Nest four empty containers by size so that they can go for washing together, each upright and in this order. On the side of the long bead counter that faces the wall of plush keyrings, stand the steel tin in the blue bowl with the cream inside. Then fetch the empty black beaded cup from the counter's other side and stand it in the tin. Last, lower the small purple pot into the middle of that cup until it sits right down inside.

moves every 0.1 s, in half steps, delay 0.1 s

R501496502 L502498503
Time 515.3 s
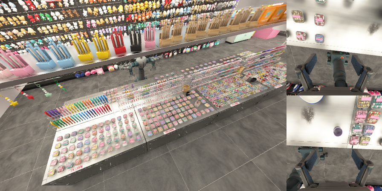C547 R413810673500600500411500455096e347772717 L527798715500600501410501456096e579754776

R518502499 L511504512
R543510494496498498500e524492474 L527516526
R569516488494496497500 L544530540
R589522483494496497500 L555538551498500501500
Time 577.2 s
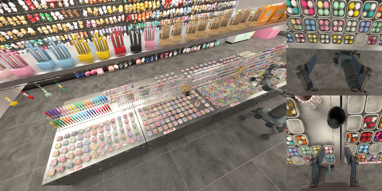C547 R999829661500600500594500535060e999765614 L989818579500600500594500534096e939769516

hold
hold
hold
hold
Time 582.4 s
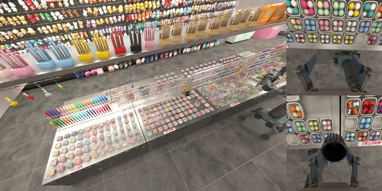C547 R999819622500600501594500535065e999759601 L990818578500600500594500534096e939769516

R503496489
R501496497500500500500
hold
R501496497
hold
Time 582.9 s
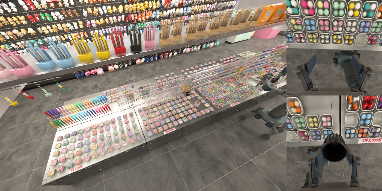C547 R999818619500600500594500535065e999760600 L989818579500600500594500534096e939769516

hold
B500502500
B500505500
B500509500
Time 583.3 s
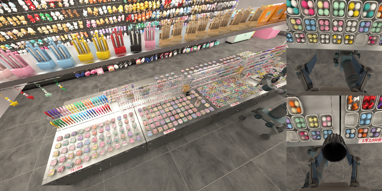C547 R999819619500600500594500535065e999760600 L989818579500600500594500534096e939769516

B499514500
B499518500
B499521500
B499524500
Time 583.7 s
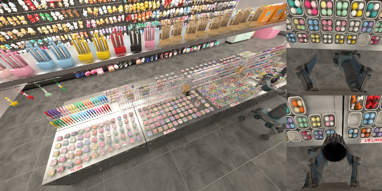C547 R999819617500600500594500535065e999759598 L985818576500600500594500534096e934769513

B499528500
B499531500
B498534500
B498538500
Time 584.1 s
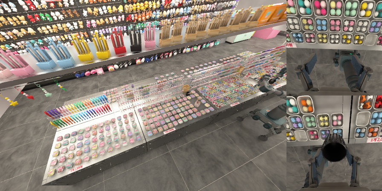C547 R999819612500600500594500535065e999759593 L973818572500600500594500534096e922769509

B498542500
B498545500
B498547500
B498550500
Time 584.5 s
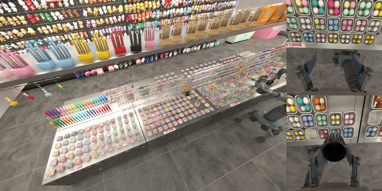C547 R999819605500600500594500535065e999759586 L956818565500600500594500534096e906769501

B498553500
B498556500
B498558500
B498561500
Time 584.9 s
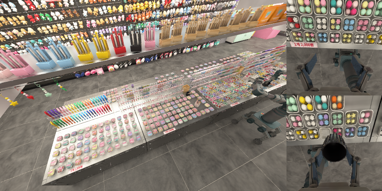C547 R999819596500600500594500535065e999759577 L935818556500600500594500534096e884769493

B497563500
B497565500
B497566500
B497568500
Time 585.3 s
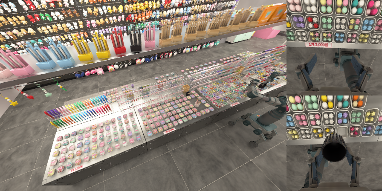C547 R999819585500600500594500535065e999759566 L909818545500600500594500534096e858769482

B497569500
B497571500
B497572500
B497573500
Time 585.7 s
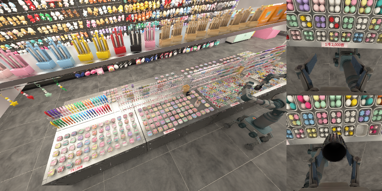C547 R987819573500600500594500535065e999759554 L881818533500600500594500534096e830769470

B497574500
B497574500
B497574500
B497574500
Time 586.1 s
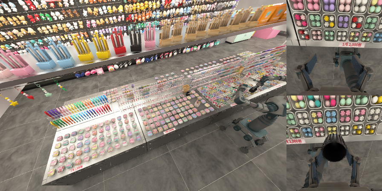C547 R957819560500600500594500535065e999760541 L850818520500600500594500534096e800769457

B497574500
B497574500
B497574500
B497574500
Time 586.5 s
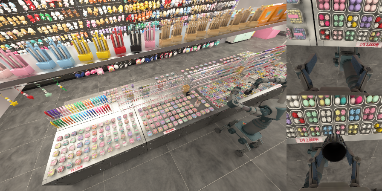C547 R926819548500600500594500535065e999760528 L820818507500600500594500534096e769769445

B497573500
B497571500
B497569500
B497568500
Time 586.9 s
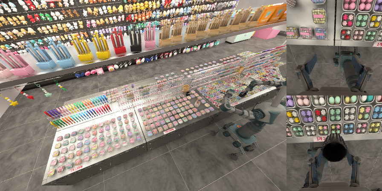C547 R896818535500600500594500535065e975760516 L790818495500600500594500534096e739769432

B497567500
B497565500
B497563500
B497561500
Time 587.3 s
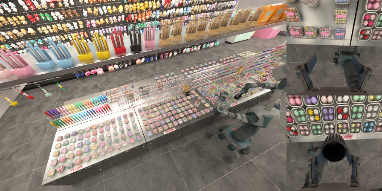C547 R869818523500600500594500535065e947760504 L762818483500600500594500534096e712769421

B498559500
B498557500
B498554500
B497551500
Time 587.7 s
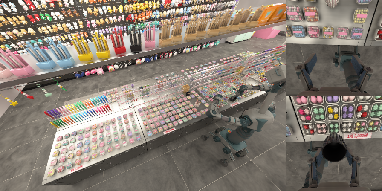C547 R844818513500600500594500535065e923760494 L738818473500600500594500534096e687769410

B498548500
B498545500
B498542500
B498539500
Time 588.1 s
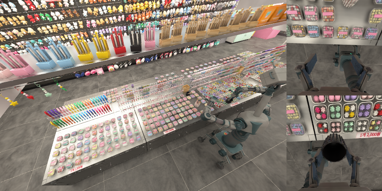C547 R824818504500600500594500535065e903760485 L717818464500600500594500534096e667769402

B499535500
B499532500
B499529500
B499525500
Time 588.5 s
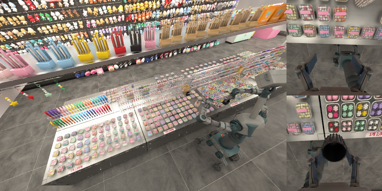C547 R809818498500600500594500535065e888760479 L703818458500600500594500534096e653769396

B499521500
B499518500
B499514500
B500510500
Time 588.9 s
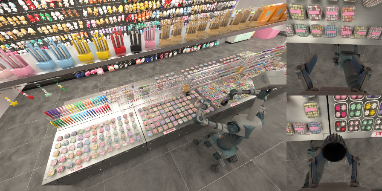C547 R800818494500600500594500535065e879760475 L693818454500600500594500534096e644769392

B500506501
hold
B500502500
B500505499
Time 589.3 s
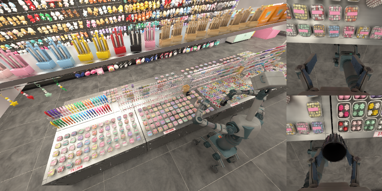C547 R797818493500600500594500535065e876760474 L690818453500600500594500534096e641769391

B499509499
B499513500
B499517500
B499521500
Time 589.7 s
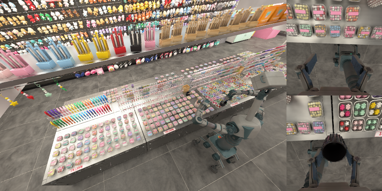C547 R795819492500600500594500535065e873760473 L689818452500600500594501534096e637769389

B499524500
B499528500
B499531500
B499534499
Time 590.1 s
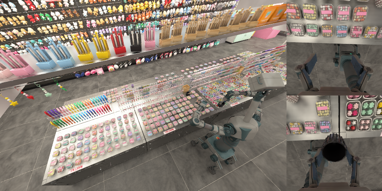C547 R785819488500600500594500535065e863759469 L678818448500600500594500534096e627769385

B498537499
B498541500
B498544500
B498548500
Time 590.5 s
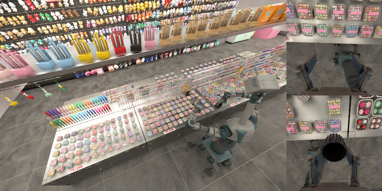C547 R770819482500600500594500535065e848759462 L663818441500600500594500534096e612769378

B498551500
B498553499
B498555499
B497558500
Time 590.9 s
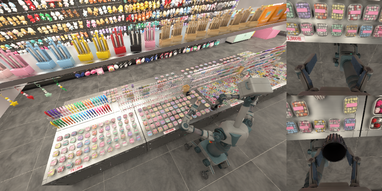C547 R749819473500600500594500535065e827759454 L642818433500600500594500534096e592769370

B497560500
B497563499
B498565499
B498567500
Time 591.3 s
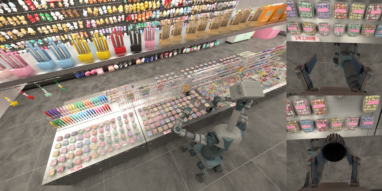C547 R725819463500600500594500535065e803759443 L618818423500600500594500534096e567769360

B497568500
B497569499
B497570499
B497572500
